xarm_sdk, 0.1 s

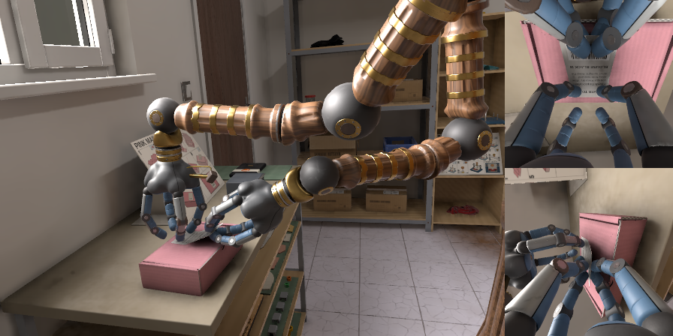R 614 2 92, 88 0 -47, -33 71 -63, 10, tips 0 -14 179, 15 2 179, 1 15 178, -15 0 178. L 723 -9 81, 5 0 -100, -65 76 -3, 47, tips 0 34 179, 33 0 179, 0 -33 179, -33 0 179. Base. Camera 266 786 454, 29 -92 -25, -96 -28 -8
right.set_servo_cartesian([613.8, 1.6, 91.8, -126.7, 38.6, -115.0])
right.set_gripper_position(42)
right.move_thumb(0.0, -13.8, 178.8)
right.move_index(15.0, 1.9, 178.7)
right.move_middle(0.7, 15.4, 178.2)
right.move_ring(-14.6, 0.1, 178.4)
left.set_servo_cartesian([723.3, -8.5, 80.8, -178.2, 2.0, -139.5])
left.set_gripper_position(206)
left.move_thumb(0.0, 33.8, 179.2)
left.move_index(33.0, 0.3, 179.1)
left.move_middle(0.3, -33.2, 178.9)
left.move_ring(-33.3, -0.2, 178.8)
base.move(0.0, 0.0, 0.0)

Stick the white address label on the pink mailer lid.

right.set_servo_cartesian([600.5, 0.1, 91.6, -126.7, 38.6, -115.1])
right.set_gripper_position(77)
right.move_thumb(0.0, -18.2, 178.8)
right.move_index(20.9, -0.3, 178.6)
right.move_middle(0.1, 18.8, 177.9)
right.move_ring(-17.7, 0.1, 178.5)
left.set_servo_cartesian([723.3, -7.7, 75.9, -177.6, 2.2, -139.6])
left.set_gripper_position(213)
left.move_thumb(0.0, 34.9, 179.4)
left.move_index(36.2, 0.9, 180.1)
left.move_middle(0.3, -34.2, 179.1)
left.move_ring(-33.7, -0.2, 179.0)
base.move(0.0, 0.1, 0.0)
